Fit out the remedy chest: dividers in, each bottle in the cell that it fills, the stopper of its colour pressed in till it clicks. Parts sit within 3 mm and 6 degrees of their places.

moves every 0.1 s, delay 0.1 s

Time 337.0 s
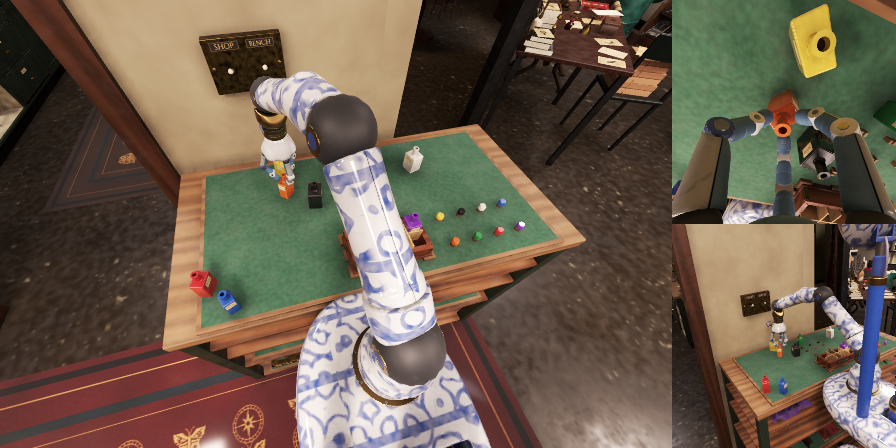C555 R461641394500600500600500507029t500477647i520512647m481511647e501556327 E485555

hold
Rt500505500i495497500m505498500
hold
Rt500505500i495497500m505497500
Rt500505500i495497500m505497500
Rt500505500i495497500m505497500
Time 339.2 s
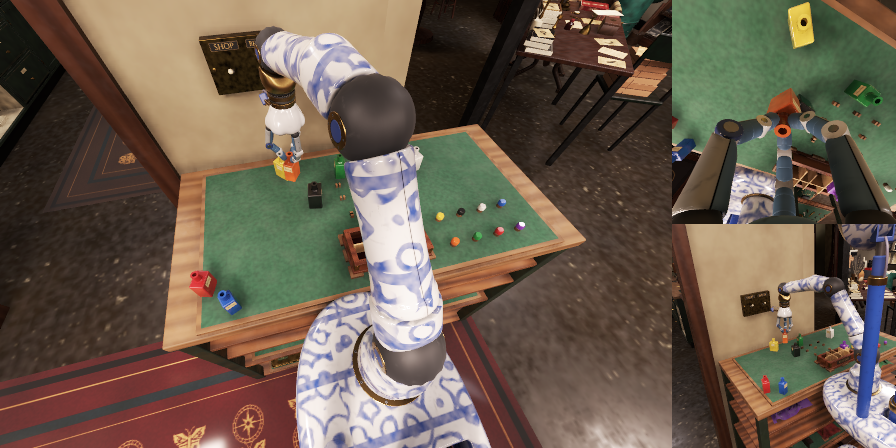C555 R471616387496600501598503519011t500485646i511507646m489507646e511543314 E485555

R550501467500483504500
R550501467500482504500
R550501468500482504500
R550501468499483503500
R550502468498483503500
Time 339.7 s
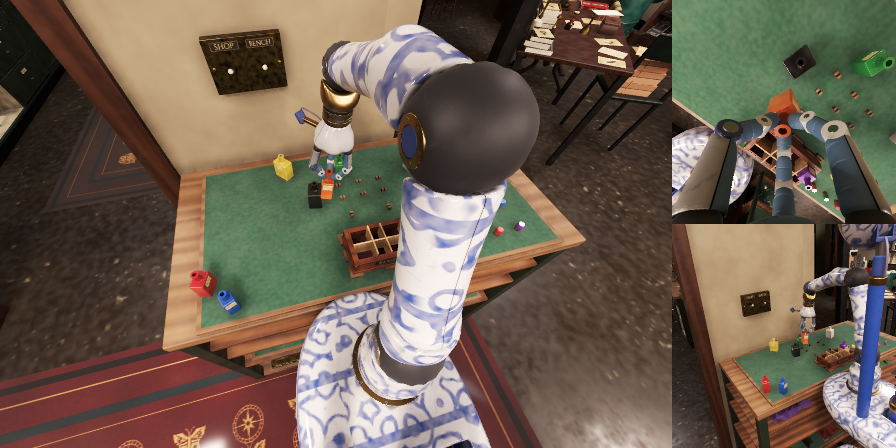C555 R498615369488599501586510551012t500485646i511507646m488507646e524532292 E485555

R547504469498485503500
R544506472499489502500
R539508476499492501500
R532509480
R523513485499498500500
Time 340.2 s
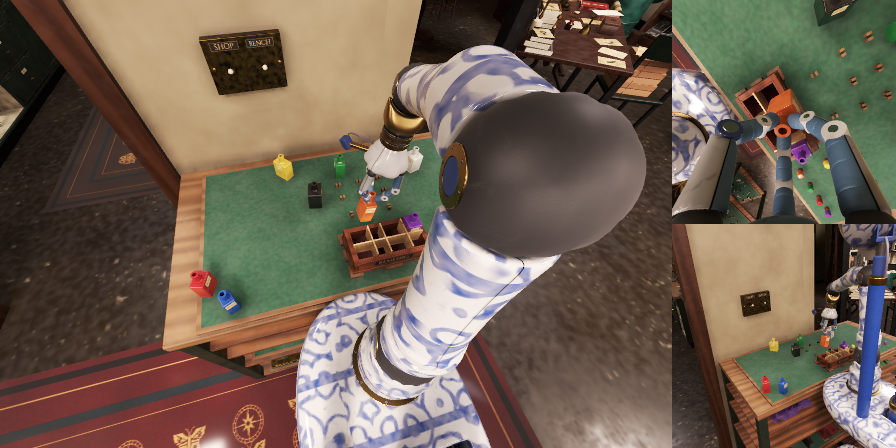C555 R523617352483598496570515570012t500485646i511507646m488507646e528529278 E485555

R514517491
R507515496
hold
hold
R500501500
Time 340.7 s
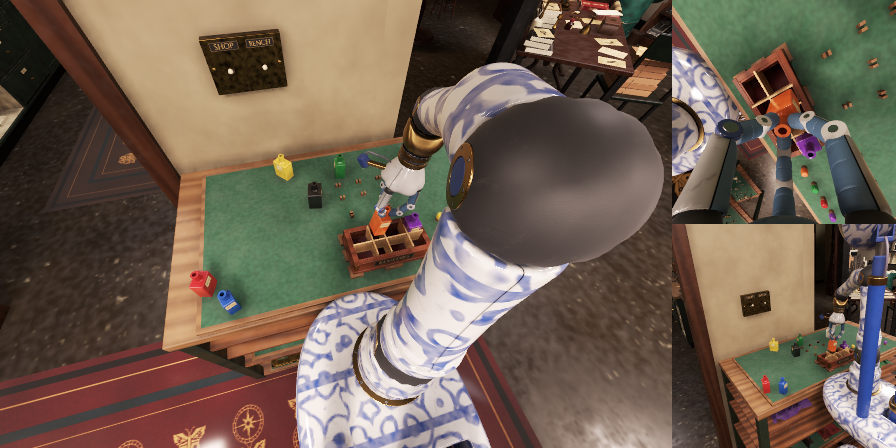C555 R530624347483598495569516571012t500485646i511507646m488507646e529529277 E485555

hold
hold
hold
R500504502498501500500
R499506503497503499500
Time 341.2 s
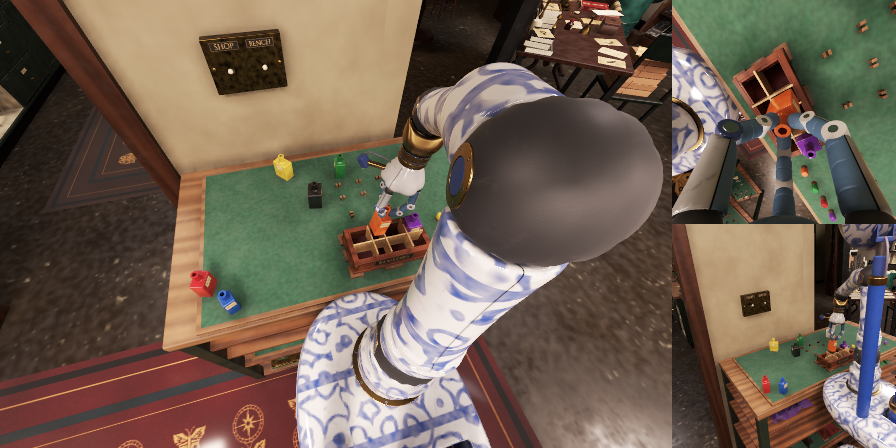C555 R530624347483598494569516570012t500485646i511507646m488507646e529529278 E485555

R499505502
R500502500i487490492m513489492
hold
hold
hold
hold
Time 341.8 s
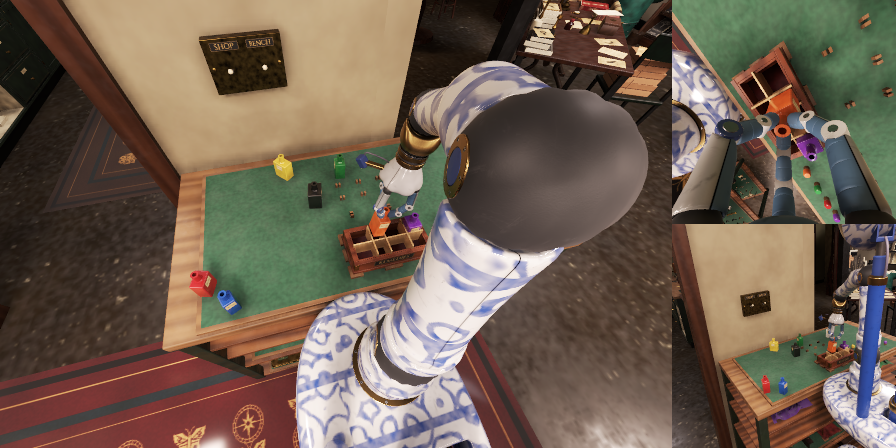C555 R530625348483598493571517568012t500485646i512506646m488506646e529529280 E485555

R500503500
R501506500
R502506500
R503504499
R499504497500499496500
R495506496501499493500
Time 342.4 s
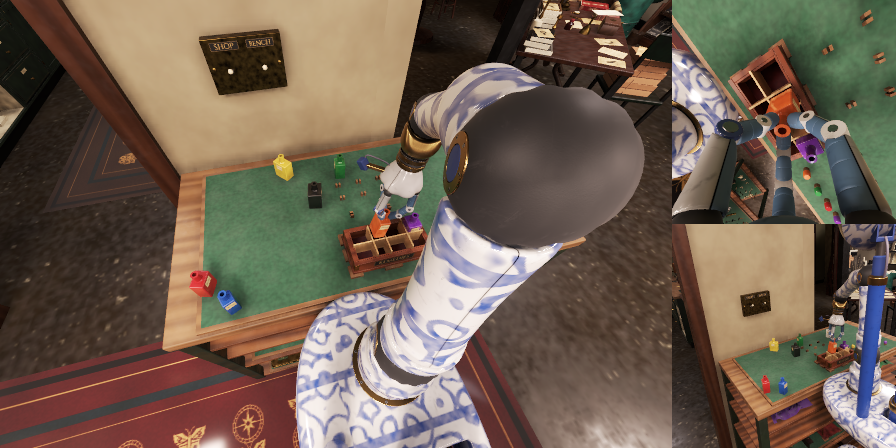C555 R530627348483598493571517568012t500485646i512506646m488506646e529529281 E485555

R493507496502500492500
R493508498502500492500
R494511499502500493500
R494514500501500495500
R497515500501500497500
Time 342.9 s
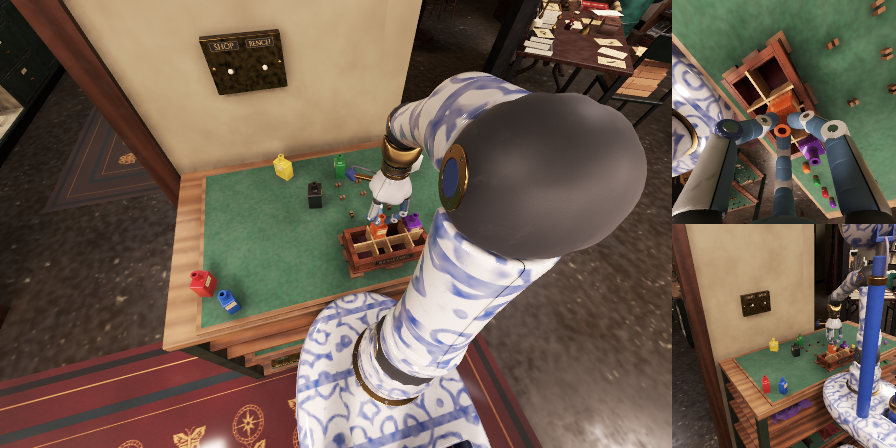C555 R528631346498600495572505569012t500485646i512506646m488506647e528529279 E485555

R499514500
R500511500
R500508500
R500505500
Ri487492492
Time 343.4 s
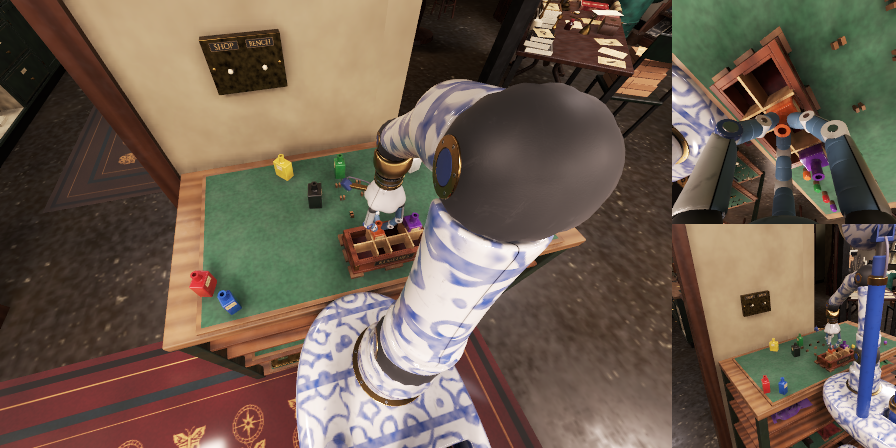C555 R527638347500600496572502569012t500485646i512506646m488506647e528530282 E485555

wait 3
Rt500507497i494496497m507495496
Rt500499500i500499500m501500500
Ri501500500m499500500
Rt500498500i501501500m498501500
Rt500498500i501501500m498501500
Rt500498500i502501500m498501500
Rt500496500i505503500m495503500
Rt500497500
hold
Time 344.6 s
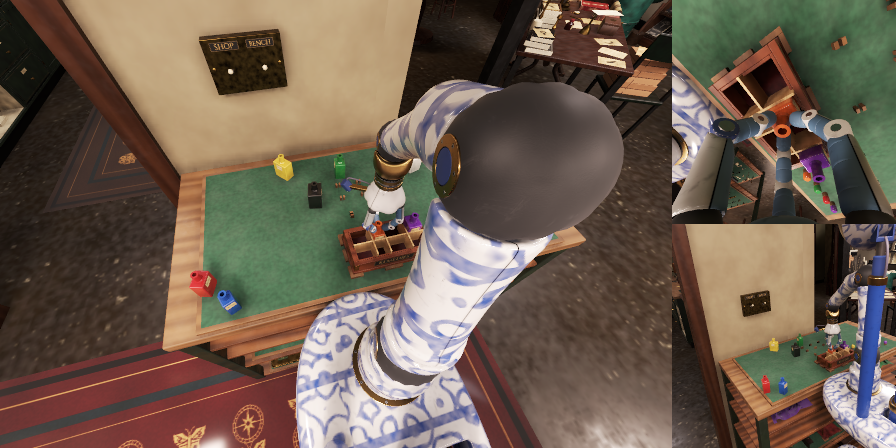C555 R527638347500600496572502569020t500481647i515508647m485508647e528530282 E485555

hold
R500495500
R500484500
R491480495500499500500
R475483487500497500500
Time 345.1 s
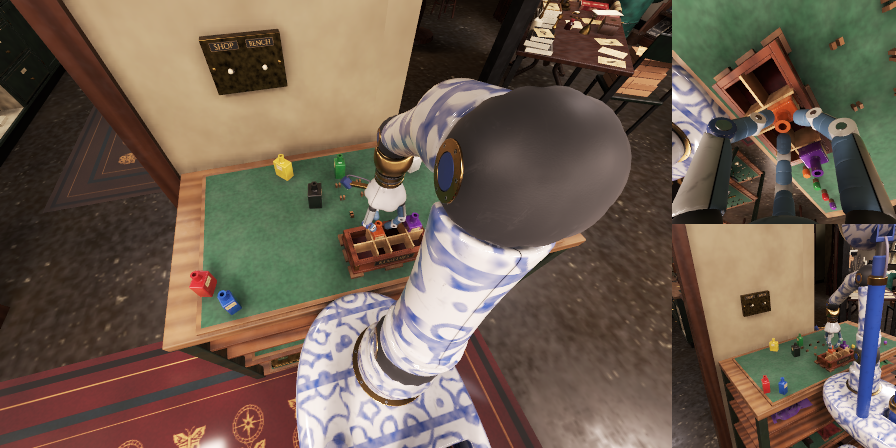C555 R527634347500600496572502569026t500479647i518510647m481510647e528529280 E485555

R462489480500491500500
R454494476500483500500
R448497473500475500500
R445499471500469501500
R445501471500465501500
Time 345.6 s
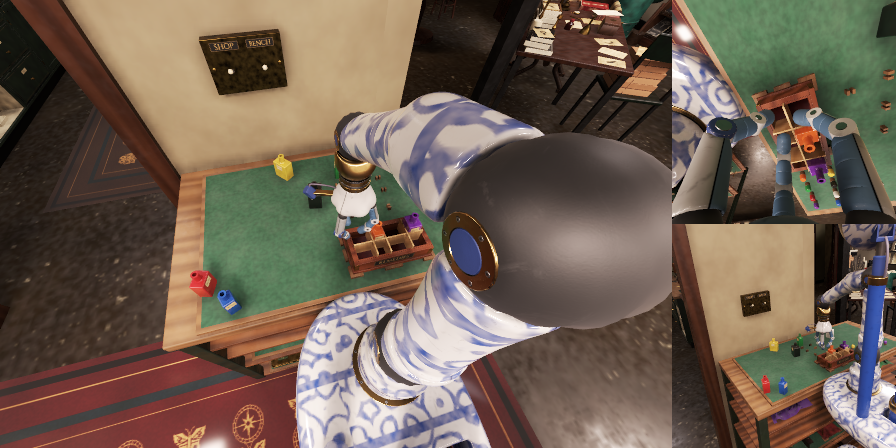C555 R506628336502600498552501585026t500479647i518510647m481510647e526529268 E485555

R445502471500464501500
R444502471500464502500
R444501471499464502500
R444501471499464502500
R444502471500464502500
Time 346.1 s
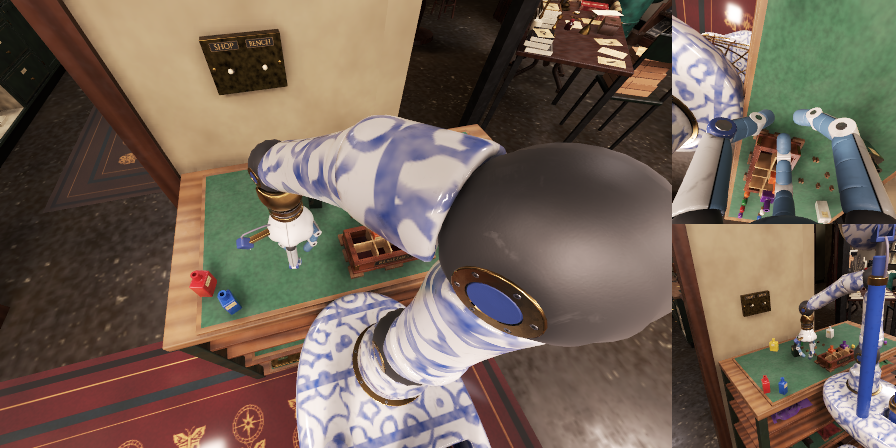C555 R475628320502600500488501599026t500479647i518510647m481510647e524529268 E485555

R445503471500468502500
R448504473499474501500
R453505476499482501500
R461506480499490502500
R471509485
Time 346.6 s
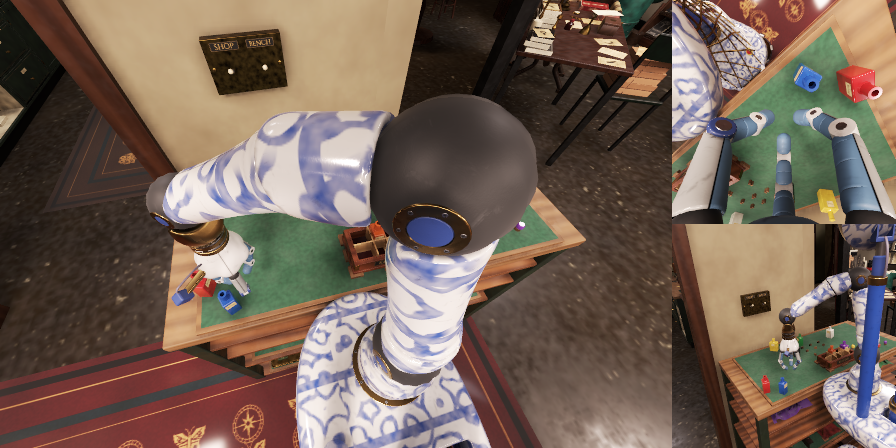C555 R447629305502600500440501580026t500479647i518510647m481510647e515530281 E485555

R481514491
R490514495e492504512
R497507498500499501500
R500502500
R500501500500500500500
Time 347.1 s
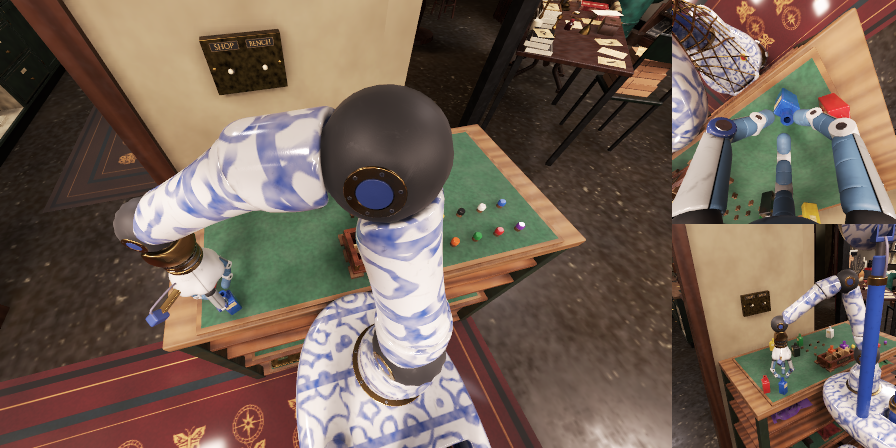C555 R437634300500600500436500577026t500479647i518510647m481510647e508533288 E485555

hold
hold
hold
R500509504500501500500t500499500i501501500m499501500
R499516506
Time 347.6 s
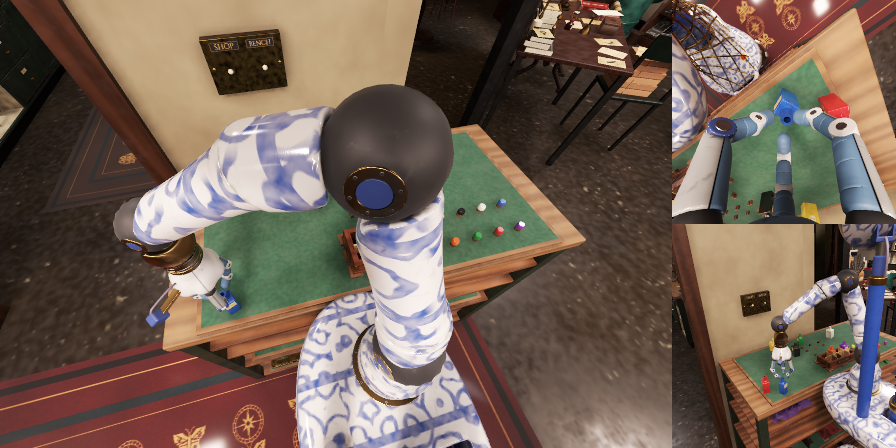C555 R437634301500600500436500577026t500479647i518510647m481510647e508533288 E485555

R498518504
R499516501
R500510500
hold
hold
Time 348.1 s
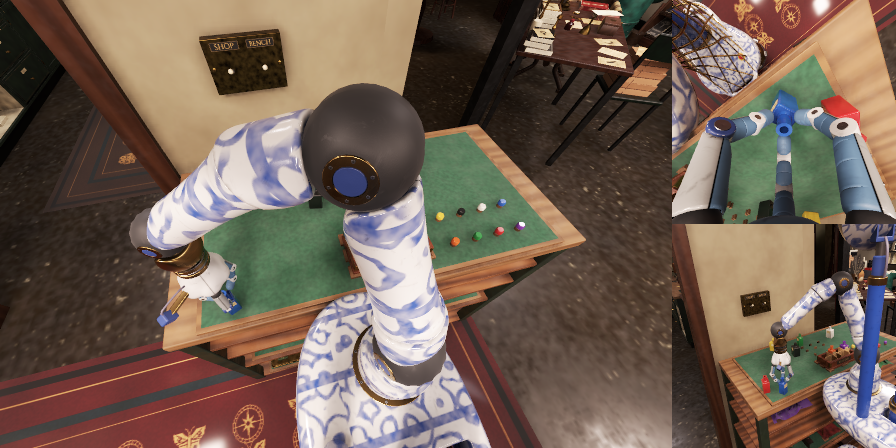C555 R437641302500600500437500578029t500478647i519511647m481511647e504535292 E485555

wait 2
Rt500506500i495497500m505497500
hold
Ri495497500m505497500
Rt500506500i495497500m505497500
Rt500506500i495497500m505497500
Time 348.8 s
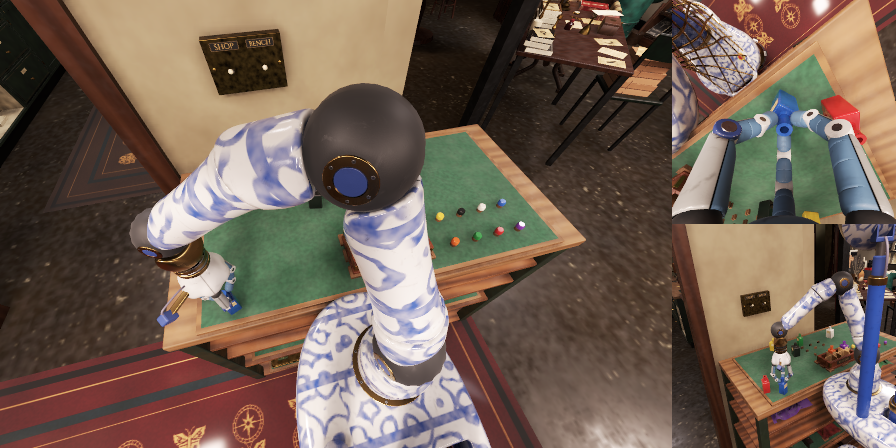C555 R437641302500600500437500577018t500483647i515509647m485509647e504535292 E485555

Rt500501500i499499500m505497500
Rt500502499i497498498m502499499
Rt500507496i491494494m507496495
Rt500512494i485492492m512493492
Rt500511495i487493493m511494493
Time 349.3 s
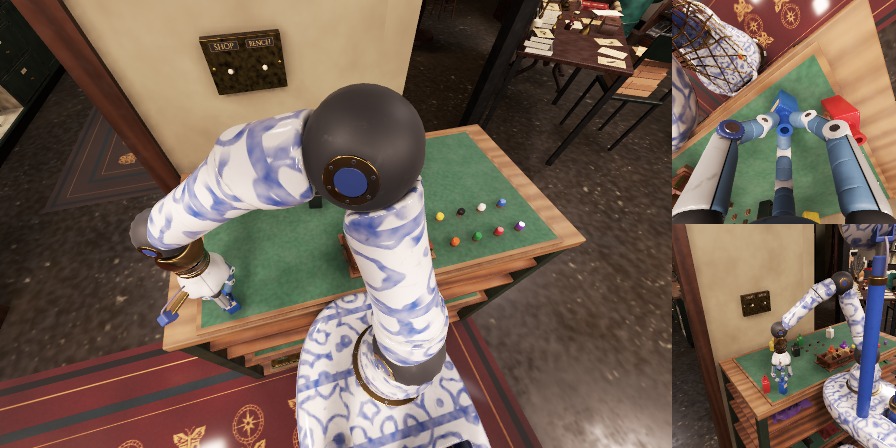C555 R437641302500600500437500578013t500486647i513508647m488507647e504535292 E485555

R500495500
R500485500t500509496i488492494
R502476500500501500500
R505470501
R510470504500501500500t500510495i487490492m513495493
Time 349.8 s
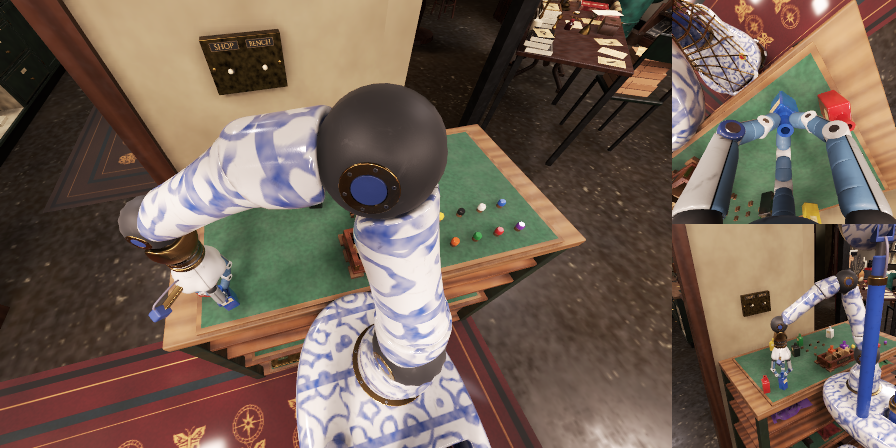C555 R438633302500600500437500578012t500487647i513508647m488506646e507533289 E485555

R515472506499502501500t500511495i486489491m514494493
R522476508499503501500t500512494i484488490m515493492
R528479510499503501500i484489490
R536483513499505501500
R547487517498507501500
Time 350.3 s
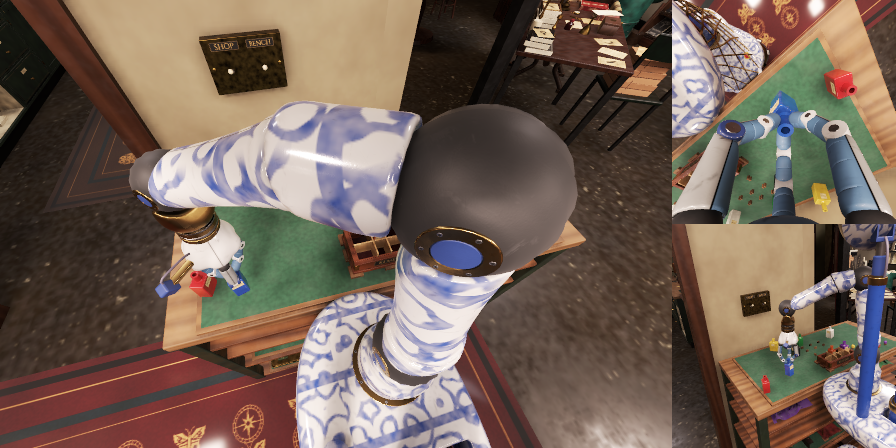C555 R449619307497600499441500581011t500487647i513508647m489506646e519529276 E485555

R554491520498508502500
R556496521498508502500
R556500521498508502500
R557501521498509502500
R558501521498509502500
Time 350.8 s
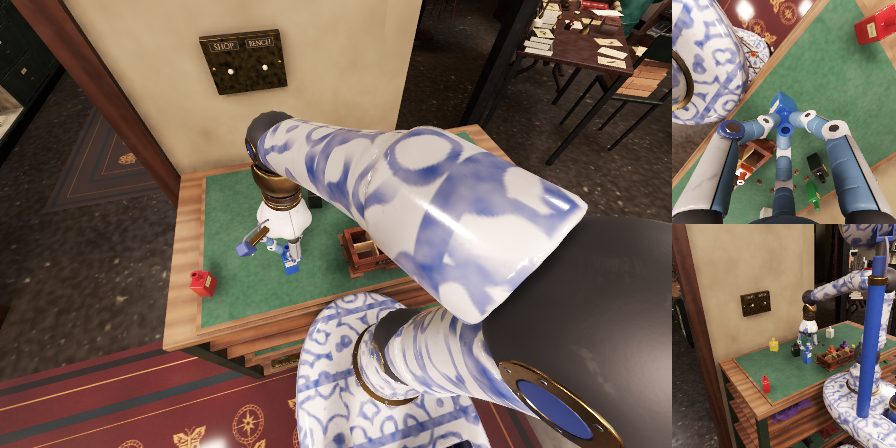C555 R479615317491599495454500589011t500487647i513508647m489506646e529530257 E485555

R557502520499508502500
R558502521499508501500
R558502521499508501500
R556503521499507501500
R553504520499506500500
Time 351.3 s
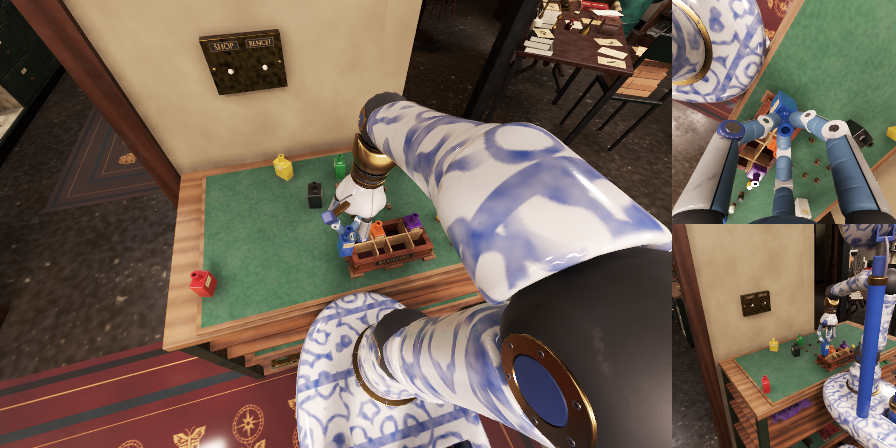C555 R510615328484599494468500595011t500487647i513508647m489506646e530531254 E485555

R548505517499504499500
R541506514500502499500
R530509511i484488489m515494492
R520514508
R511512505
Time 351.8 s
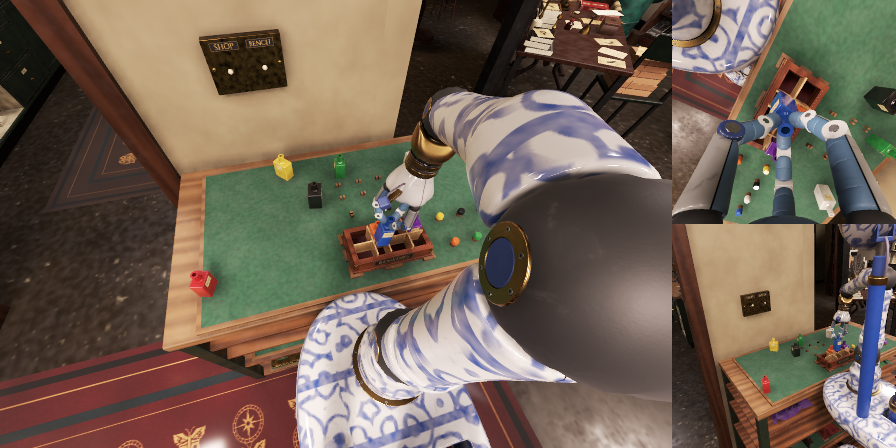C555 R531618335482598494473501596011t500487647i513507647m489506646e530529263 E485555

R505506502
hold
hold
hold
hold
R500506500501497503500
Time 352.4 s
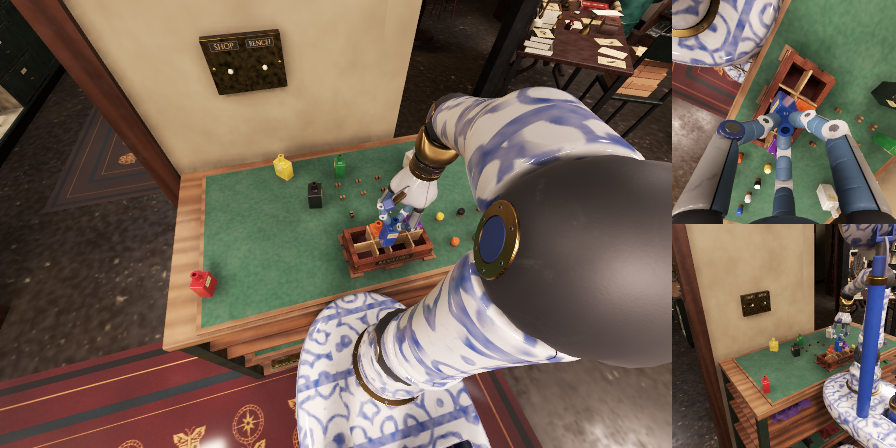C555 R533620336483598494473501596011t500487647i513507647m489506646e530529265 E485555

R500511499502493505500
R501513499502494503500
R500511500501498501500
R500507500
hold
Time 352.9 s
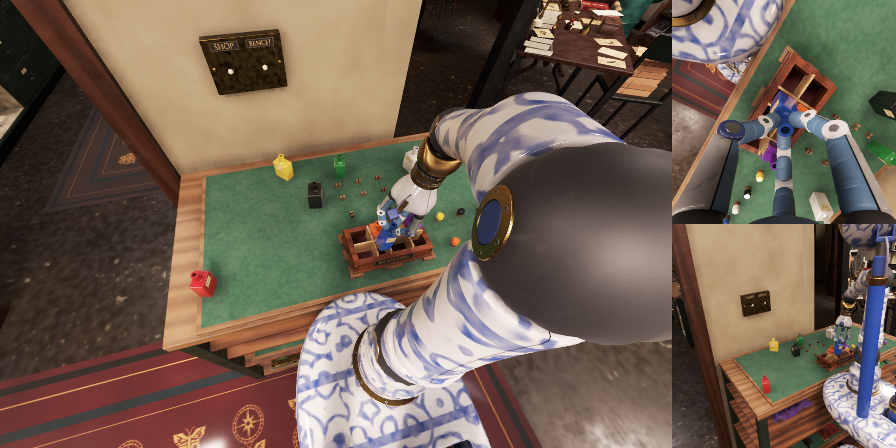C555 R533625336479598495467498594011t500487647i513507647m489506646e530529268 E485555

hold
hold
hold
R500504500
R500507500
R501506501
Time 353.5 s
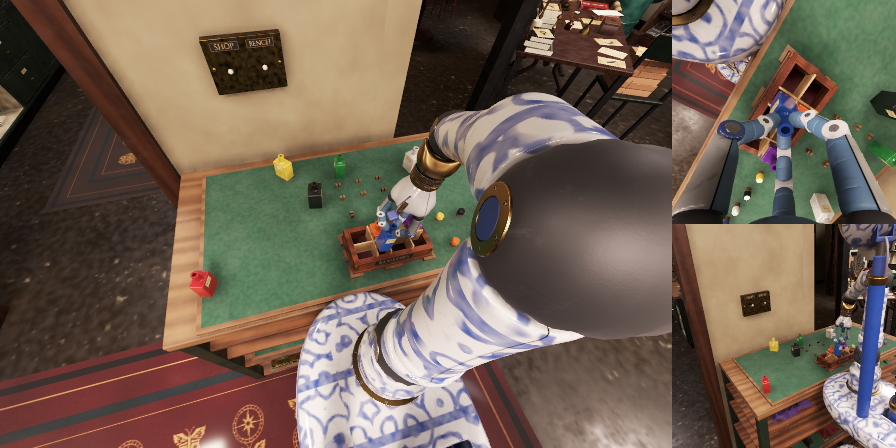C555 R533626336479598495467498594011t500487647i513507647m489506646e530529268 E485555

R502504502
R498504502501500496500
R494505501502500493500
R493507499502500492500
R493509498502500492500
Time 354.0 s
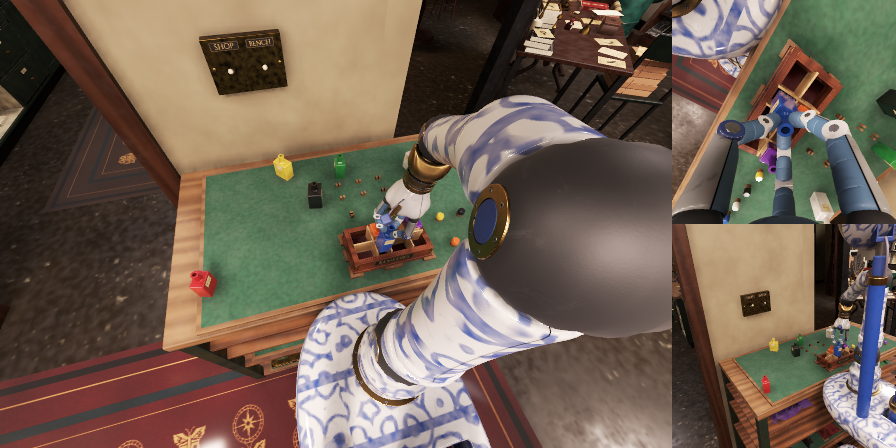C555 R532629337486599497466498594011t500487647i513507647m489506646e530529268 E485555

R494511498502500494500
R496513498502500495500
R498515498t501512494i483489490m514495493
R499515499
R500512500
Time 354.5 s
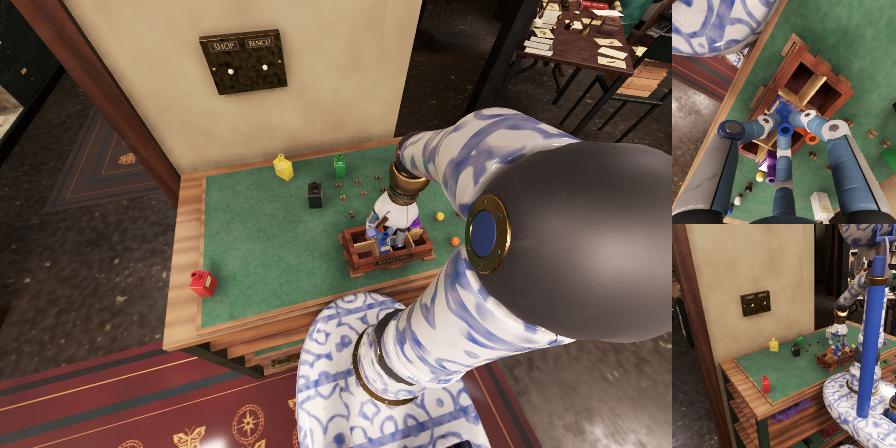C555 R530636336495600499466499594011t500487647i513507647m489507646e529529268 E485555

R501508500
hold
R500502500
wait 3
Rt500506497i491494495m507497497
Rt500501500i499500500m501500500
Rt500499500i501500500m499501500
Rt500498500i501501500m499501500
Rt500498500i501501500m498501500
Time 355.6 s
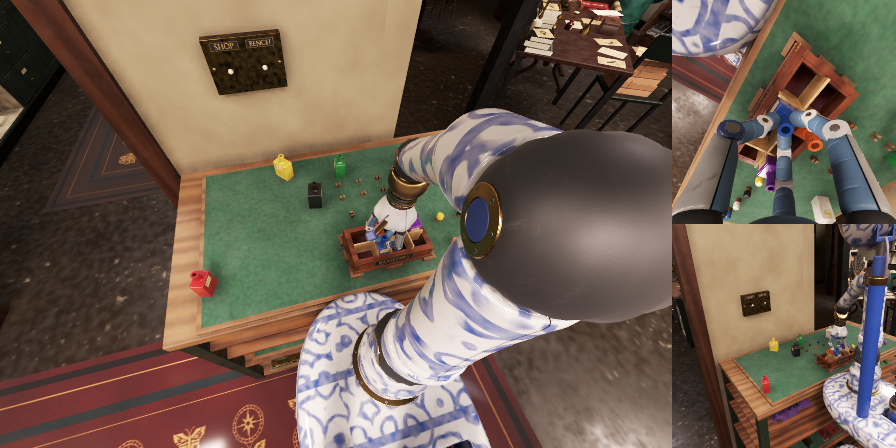C555 R530638336495600500466499594014t500486647i514508648m488507647e529529270 E485555

R500502500t500497500i502501500m498501500
Rt500494500i504503499m495503500
Rt500495500i503502499
hold
Rm498501500
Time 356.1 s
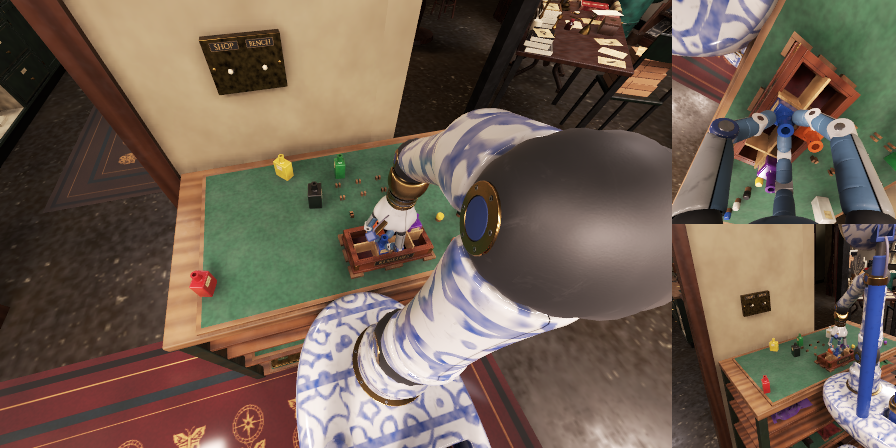C555 R530638336495600500466499594024t500480647i518510647m484510646e529529270 E485555

R500495500
R500485500
R494481506500499500500
R483483518
R473488529500497499500
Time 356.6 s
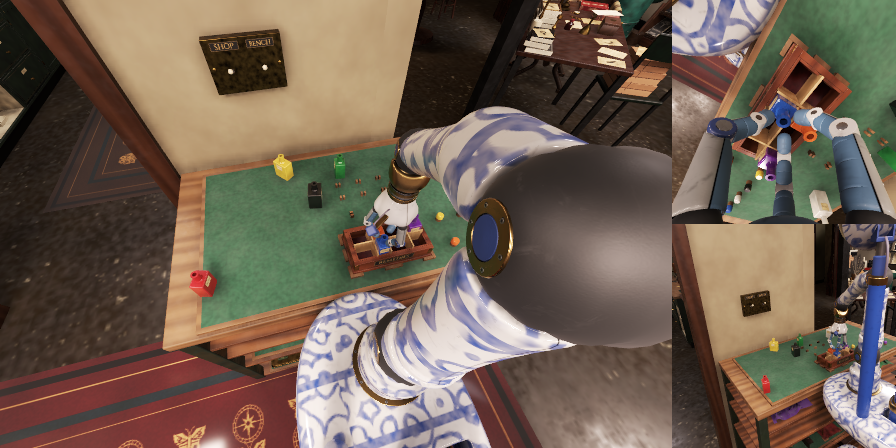C555 R529632337495600500466499594026t500479647i519511647m482511647e529529268 E485555

R467493535500495499500
R463497539500493499500
R460499542501492499500
R459501543501492499500
R459502543501492499500
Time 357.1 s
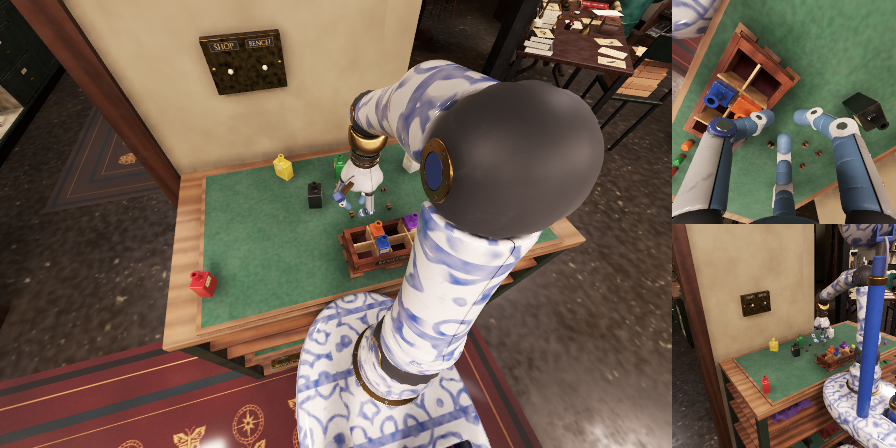C555 R511628356498600499456500590026t500479647i519511647m482511647e525530285 E485555

R460503542501492499500
R462504540501493500500
R467505534501495500500
R473506529502497500500
R480509522
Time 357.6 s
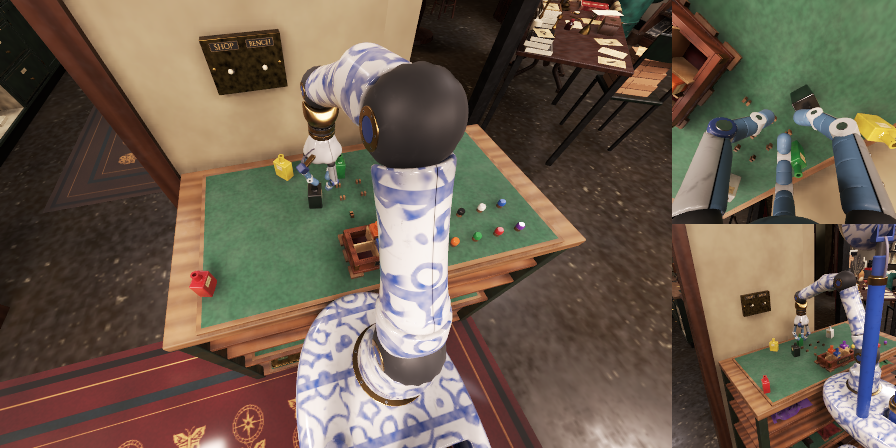C555 R490629378500600498445502583026t500479647i519511647m482511647e516538307 E485555

R488514514
R494513507
R498507502
hold
hold
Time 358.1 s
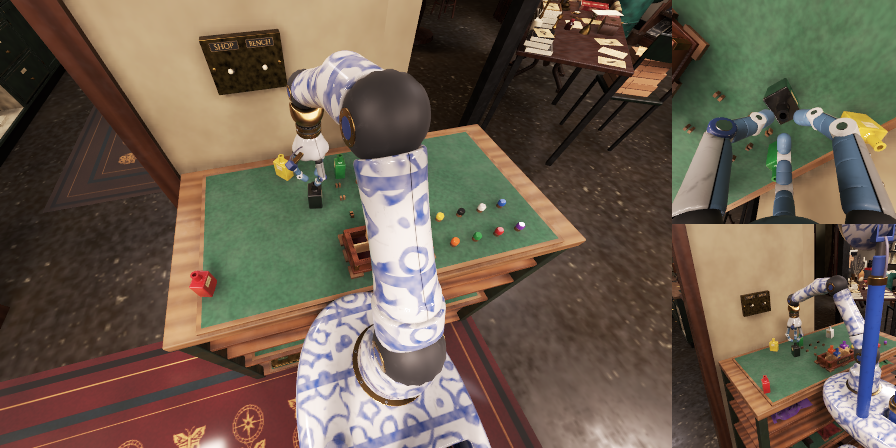C555 R484634385500600500444500583026t500479647i519511647m482511647e512543315 E485555

R500501500
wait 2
R501509500t500499500i501501500m498501500
R501517499500501500500
R501519500
R501516500
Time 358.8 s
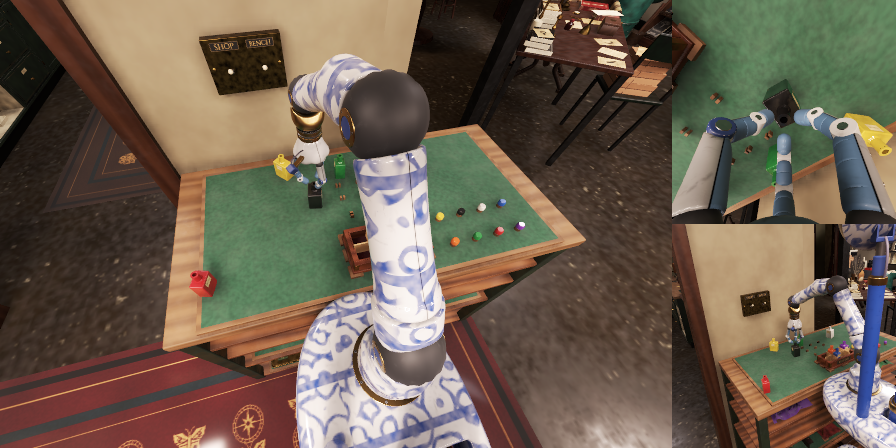C555 R484637385500600500445500583028t500478647i519511647m481511647e512543315 E485555

R501510500
hold
hold
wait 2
Rt500506500i496497500m504497500
hold
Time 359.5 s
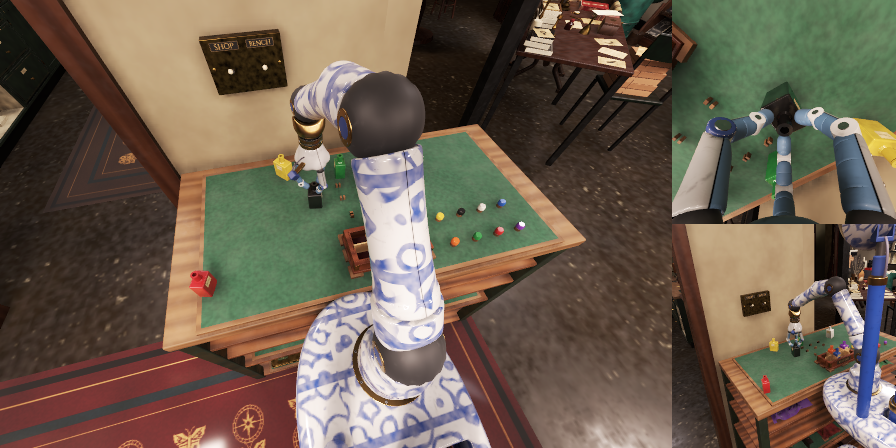C555 R484641385500600500445500583029t500478647i520512647m480512647e511544317 E485555

Rt500506500i495497500m504497500
Rt500506500i495497500m505497500
Rt500506500i495497500
Rt500501500i499500500m505498500
R500501500t500500499m505497500
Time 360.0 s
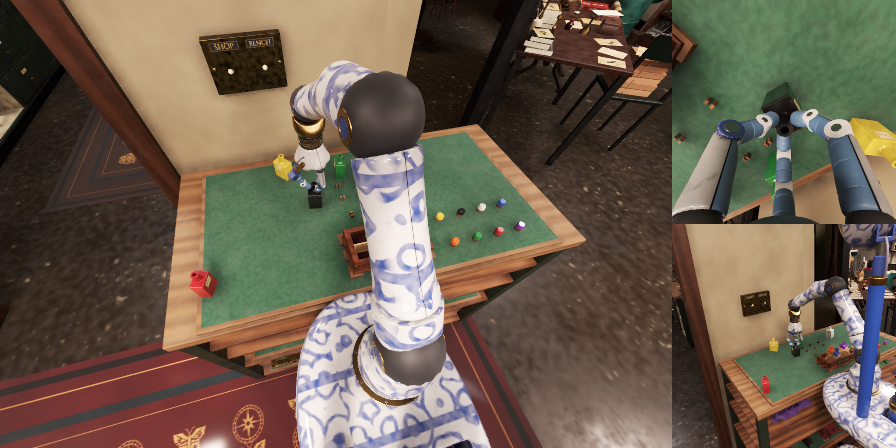C555 R484641385500600500445500583016t500485648i515509648m486508647e511544317 E485555

Rt500504498i497498498m501499499
Rt500509496i491494495m506497496
Rt500513495i486492493m510494493
R500495500m511494494
R500484500i488492494
R501473499500502500500t500510495
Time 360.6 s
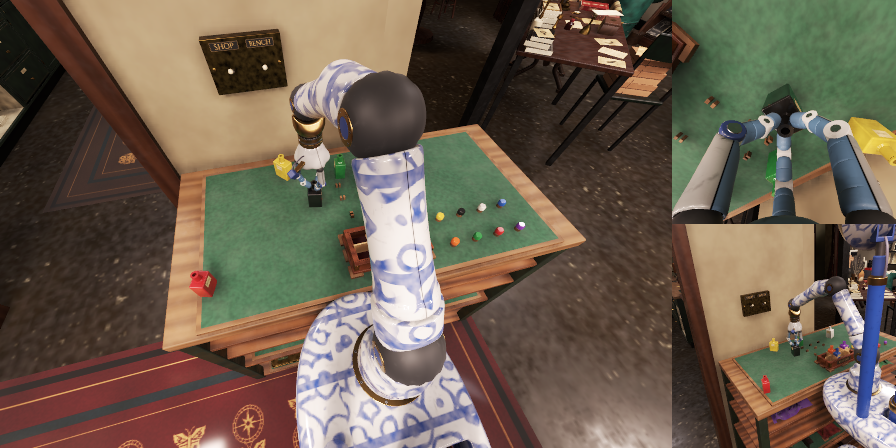C555 R484639385500600500445500583012t500487647i513509647m488507646e512544316 E485555

R504467497499505500500i488491493
R508466495499509500500t500511494i487490492m512492493
R513468492499513500500t500512494i485489491m513491492
R518471489498518500500t500513493i484488490m515491491
R525474485498523500500
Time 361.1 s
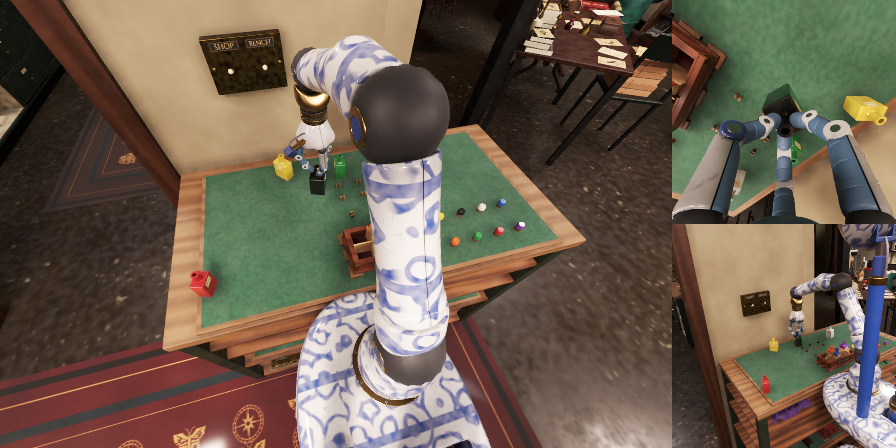C555 R488621382500600499460501591012t500488647i513509647m488507646e514539309 E485555

R534479480497529501500
R545484473497535501500
R551489469497539501500
R554495467497541502500
R555499467497540502500
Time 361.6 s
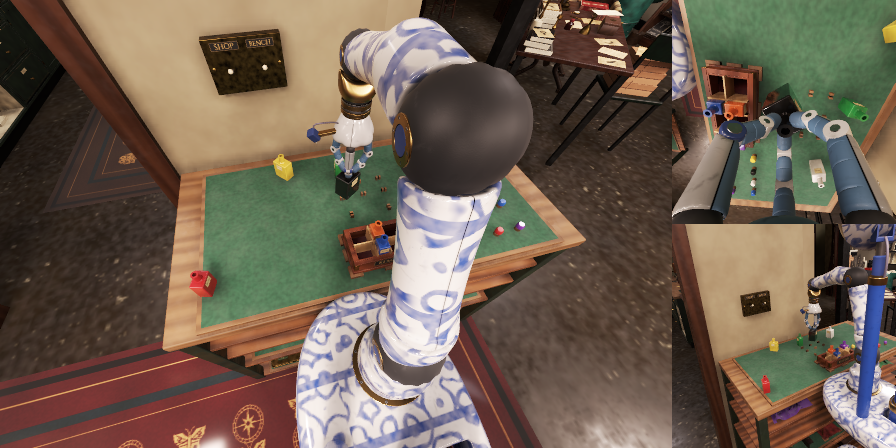C555 R511612368496600496522505597012t500488647i513508647m488507646e522532294 E485555

R556501467497537502500
R551504469498530502500
R543510474499519501500
R530516482499509500500
R517521490499503499500
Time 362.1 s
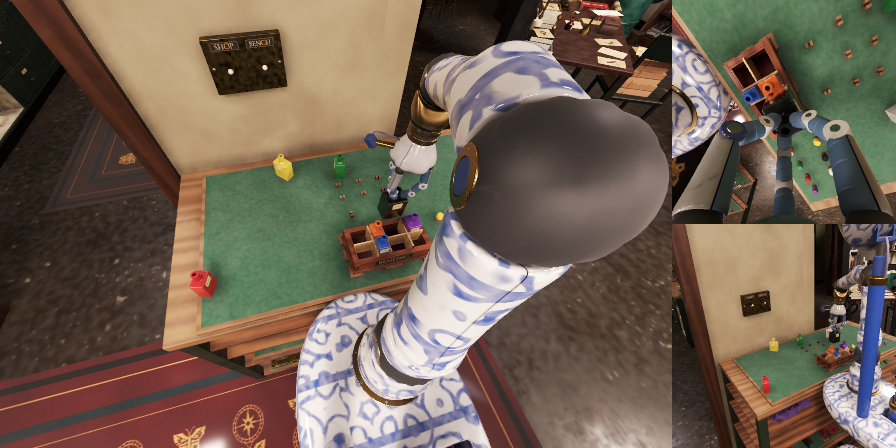C555 R537615352489599498569509572012t500488647i513508647m488507646e529529278 E485555

R507518496
R502509499
hold
hold
Rt500513494i483490491m515490491
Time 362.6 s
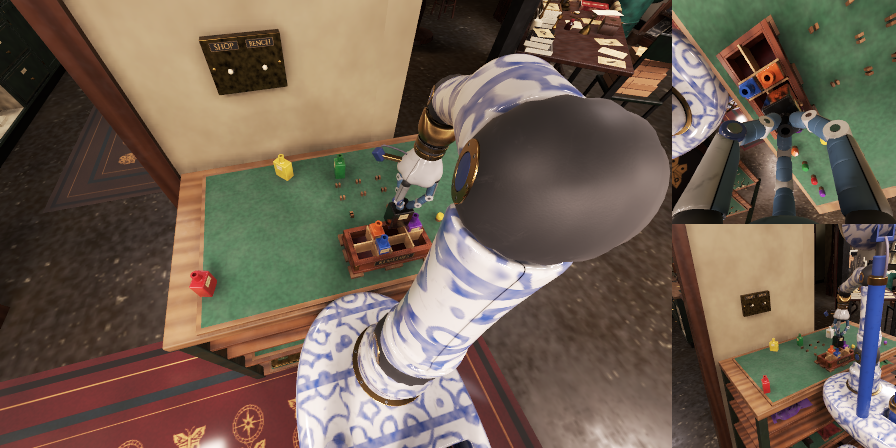C555 R540620350490599497570509571012t500488647i513508647m488507646e530529278 E485555

hold
hold
R500505500500501502500
R501510499500501503500
R501512499
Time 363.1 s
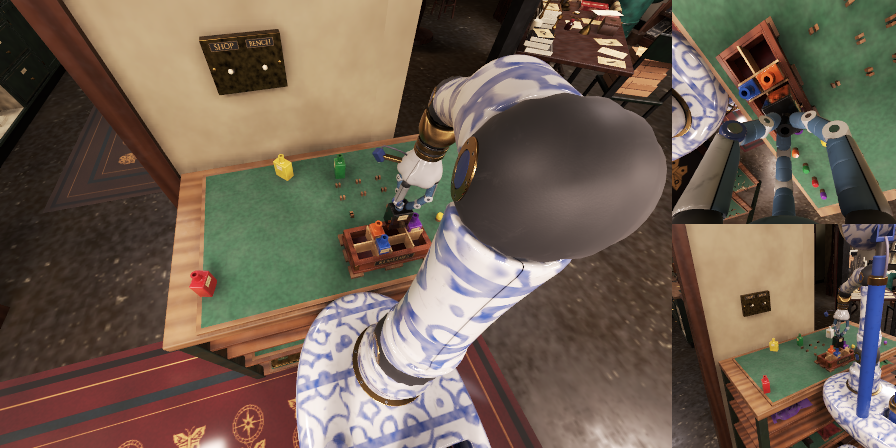C555 R540621350488599497570510570012t500487647i513508647m488507646e530529278 E485555

R500510499
R500506500
Ri485489490m515491491
R500501500
hold
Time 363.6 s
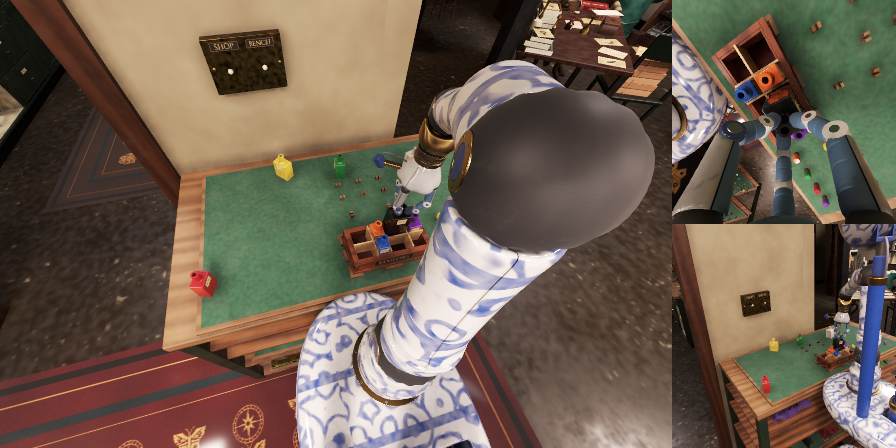C555 R540625350487599497570511571012t500487647i513508647m488507646e530529280 E485555

hold
R499500500500498501500
R498500500500497501500
R499503500
R500506500
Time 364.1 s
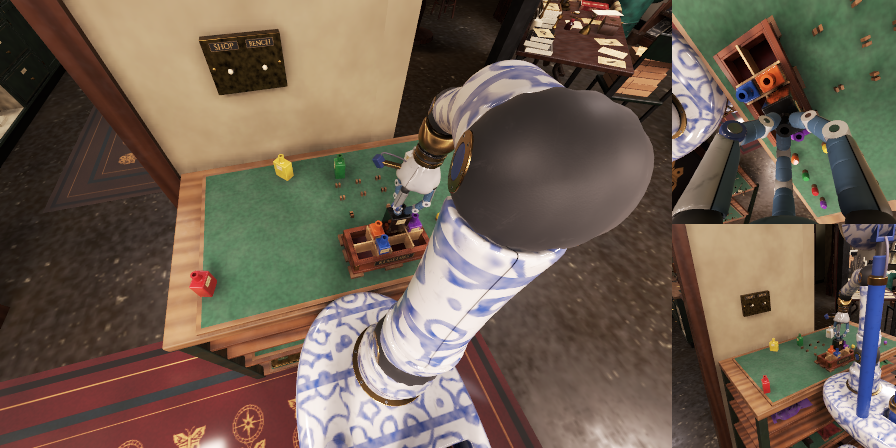C555 R539625350487599497568511572012t500487647i513508647m488506646e530529280 E485555

R502506500
R503504500
R500504498500500497500
R497506497501500495500
R496507497502500496500
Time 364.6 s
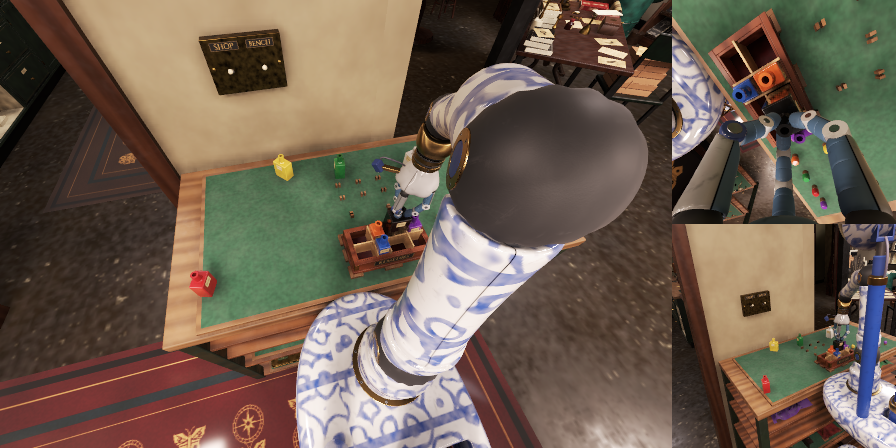C555 R540628349490599497568509572012t500487647i513508647m488506646e530529281 E485555

R497509498501500496500
R497511500501500497500
R497514501501500498500
R499515500
R500514500
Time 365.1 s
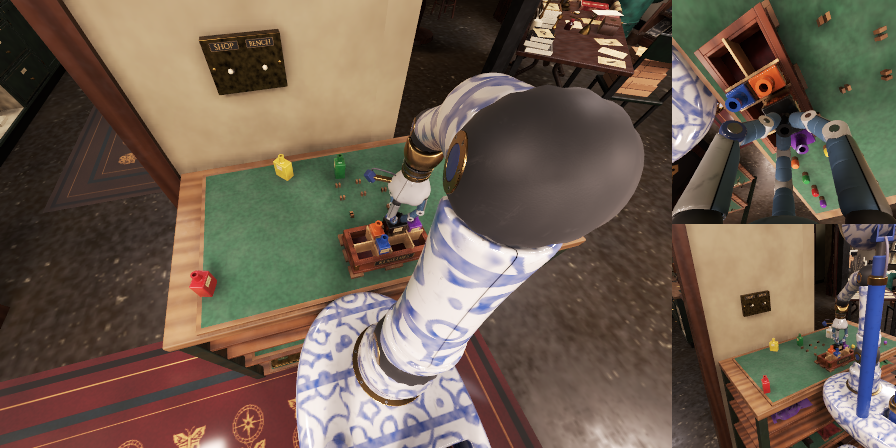C555 R538634349495600499569504573012t500487647i513508647m488506646e529529281 E485555

R500511500
R500508500
hold
hold
hold
Rt500514493i486489491m516492491
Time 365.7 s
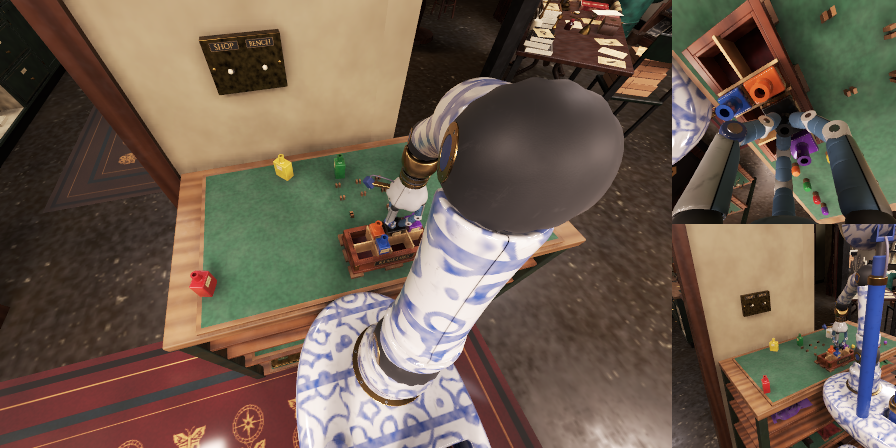C555 R538638349495600499569504573012t500487647i513508647m488506646e529530284 E485555

hold
hold
R500502500t500507497i492494496m508496496
Rt500499500i499500500m500499500
Ri500501500m499500500
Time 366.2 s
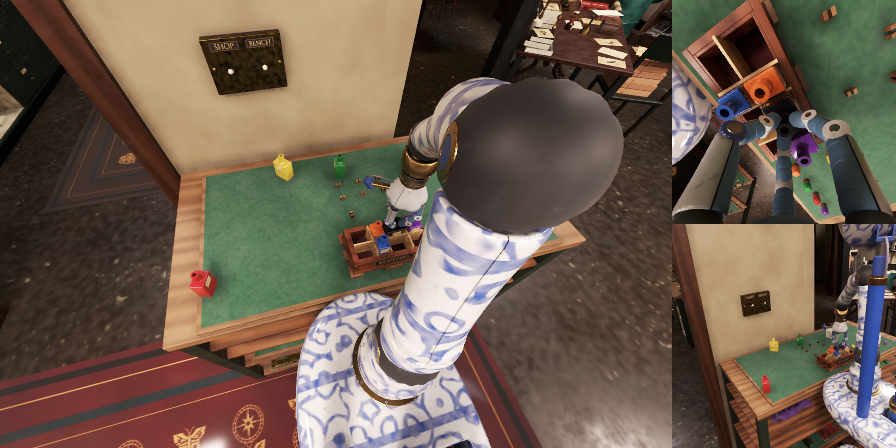C555 R538638349495600499569504573012t500487648i514508647m488507646e529530284 E485555

Rt500499500i501501500m498501500
Rt500499500i501501500m498501500
Rt500498500i502501500m497501500
Rt500492499i505503499m494503500
Rt500494499m496503500
Rt500496499i502501499m498502500
hold
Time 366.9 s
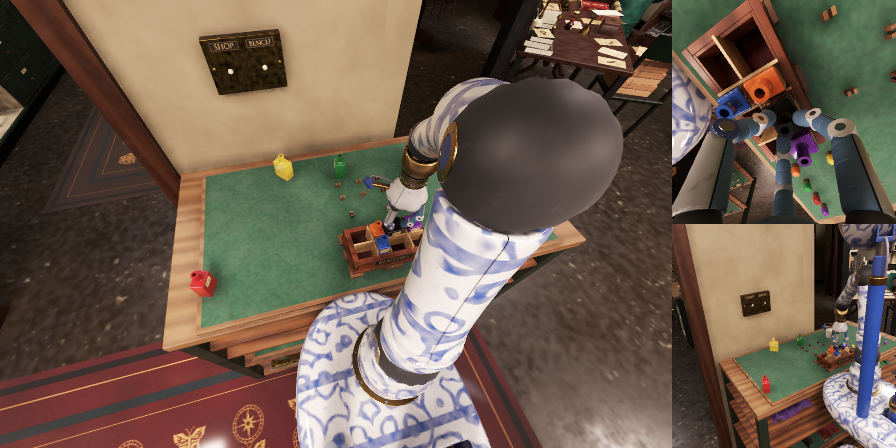C555 R538638349495600499569504573026t500479647i518511647m482510646e529530284 E485555

R500495500
R500484499
R490480496
R474484492
R460489489
